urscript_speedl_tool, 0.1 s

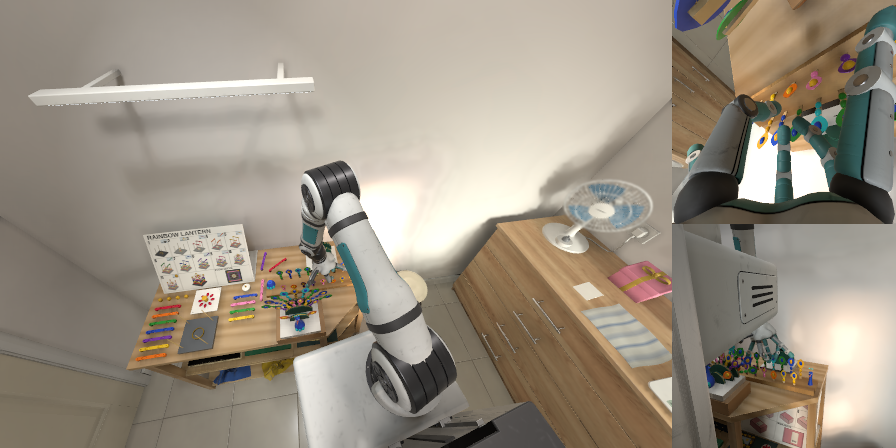R -23 909 525, 27 96 8, -15 -4 99, 22, tips 0 -19 146, 109 -35 133, 11 15 146, -11 16 147, -113 -36 129. Base. Camera 1037, 0 74 67, 100 0 0

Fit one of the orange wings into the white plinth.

speedl(in_tool([0.028, -0.001, 0.108, -0.03, -0.22, 0.05]), a=5)
rq_move(219)
set_thumb([0.000, 0.000, 0.000])
set_index([0.000, 0.000, 0.000])
set_middle([0.000, 0.000, 0.000])
set_ring([0.000, 0.000, 0.000])
set_little([0.000, 0.000, 0.000])
set_base([0.000, 0.000, 0.00])
